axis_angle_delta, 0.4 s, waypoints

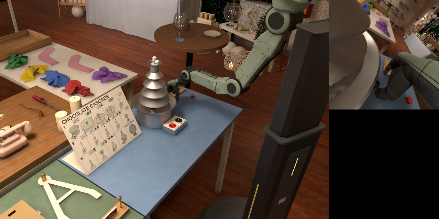R 676 148 69, 0 0 -100, 99 10 0, 36, tips 20 18 149, 20 94 150, 8 52 89, -14 49 80. Base. Camera -770 996 1113, 73 -40 -56, -46 -89 3

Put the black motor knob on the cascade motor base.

position: 0.1 0.0 -2.9; rotation: 0.73 -0.68 0.02 0.4; gripper: 2.8; thumb: 0.0 0.5 0.0; index: 0.0 -0.8 0.0; middle: 0.0 0.0 0.0; ring: 0.0 0.0 0.0
base: 0.0 0.0 0.0
